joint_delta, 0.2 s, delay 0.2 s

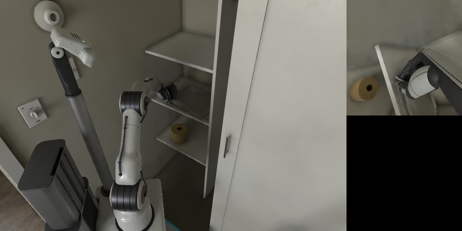R joints -78 42 74 -52 28 20, 301 784 876, 40 4 -92, 18 98 12, 10, tips 21 53 174, 29 83 177, 5 87 177, -18 84 173, -39 87 155. Torso joints 424. Camera 206 -502 1798, 7 77 -64, 99 -13 -4

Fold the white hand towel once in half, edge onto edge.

R501513482500497502491t501506499i500497500m500498500r500499500l501499500
